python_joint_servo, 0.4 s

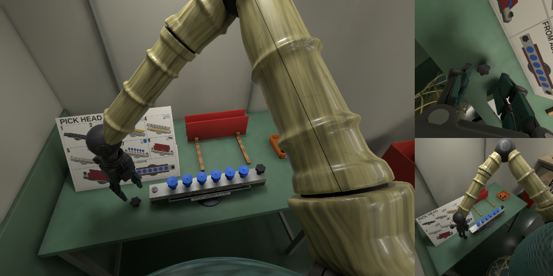R joints 123 8 46 115 112 45 55, 583 79 968, 0 0 -100, 50 -87 0, 51. Torso joints 724. Base. Head -22 44. Camera 127 -30 1576, 67 -27 -70, -37 -93 0
arm.servo_j([2.139, 0.136, 0.807, 2.009, 1.949, 0.791, 0.963])
arm.gripper.move(0.051)
torso.move(0.724)
base.move(0.000, 0.000, 0.000)
head.move(-0.384, 0.768)

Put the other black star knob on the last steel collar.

arm.servo_j([2.088, 0.093, 0.751, 1.995, 1.880, 0.713, 1.009])
